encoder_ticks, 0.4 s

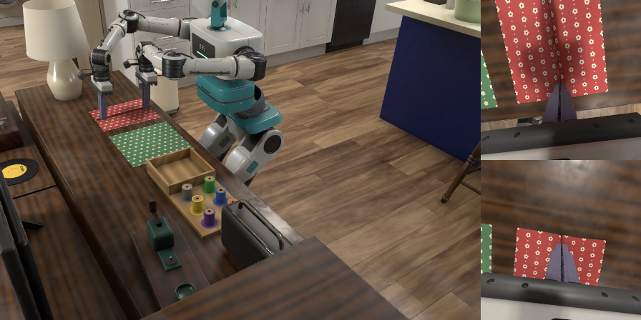R joints 102 23 -110 78 100 -74 51, 561 -127 764, 10 1 -99, 3 -100 0, 2. L joints 95 -11 -96 86 90 -85 99, 366 -135 764, 11 0 -99, 4 -100 0, 2. Torso joints 200. Base. Camera 955 1579 1659, -45 -70 -55, -85 52 3
3213,2314,794,2941,3184,1210,2625,2,3133,1925,961,3021,3069,1085,3170,2,200,0,0,2048

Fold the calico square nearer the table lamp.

3261,2314,799,2938,3223,1174,2613,0,3174,1930,1003,3020,3106,1047,3162,0,200,0,0,2048
